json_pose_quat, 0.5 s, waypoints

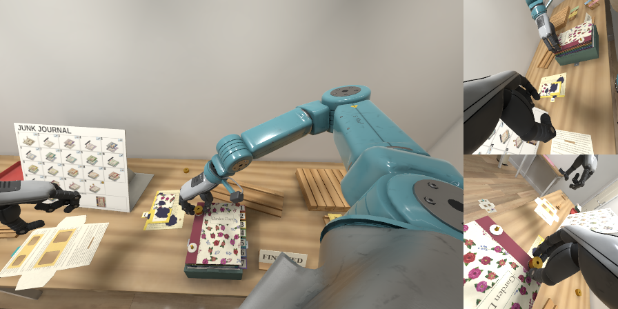R 400 -169 120, 0 0 -100, 64 77 0, 21, tips 14 29 124, 23 65 126, 7 65 125. L 548 102 202, 0 0 -100, -1 100 0, 20, tips 17 -22 106, 17 -71 108, 6 -43 74. Base. Head -43 40. Camera 136 -58 556, 56 -52 -64, -68 -73 0
{"right": {"position": [0.400, -0.169, 0.120], "rotation": [0.001, -0.339, -0.941, 0.001], "gripper": 0.021, "thumb": [0.014, 0.029, 0.124], "index": [0.023, 0.065, 0.126], "middle": [0.007, 0.065, 0.125]}, "left": {"position": [0.548, 0.102, 0.202], "rotation": [0.000, 0.004, -1.000, 0.000], "gripper": 0.020, "thumb": [0.017, -0.022, 0.106], "index": [0.017, -0.071, 0.108], "middle": [0.006, -0.043, 0.074]}, "base": [0.000, 0.000, 0.000], "head": [-0.750, 0.701]}

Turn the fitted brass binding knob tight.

{"right": {"position": [0.400, -0.170, 0.119], "rotation": [0.000, 0.037, -0.999, 0.002], "gripper": 0.025, "thumb": [0.014, 0.026, 0.124], "index": [0.024, 0.068, 0.125], "middle": [0.007, 0.067, 0.125]}, "left": {"thumb": [0.017, -0.022, 0.107], "middle": [0.006, -0.044, 0.074]}, "head": [-0.749, 0.701]}
